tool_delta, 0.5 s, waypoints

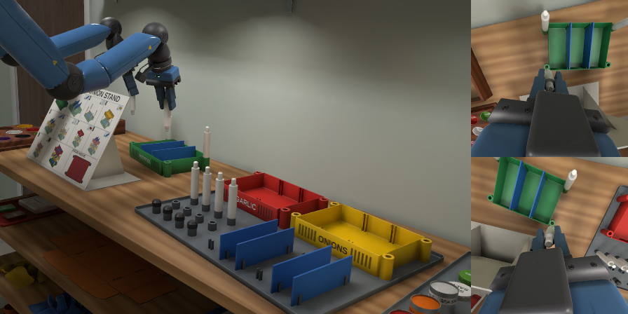R -194 292 1597, 14 94 31, 92 0 -40, 21. L -342 292 1819, 32 94 13, 39 -1 -92, 21. Base. Camera 527, 2 27 96, 100 -6 0

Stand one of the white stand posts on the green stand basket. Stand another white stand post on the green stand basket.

R479501569500500499479 L479498570500497500480 B500500500
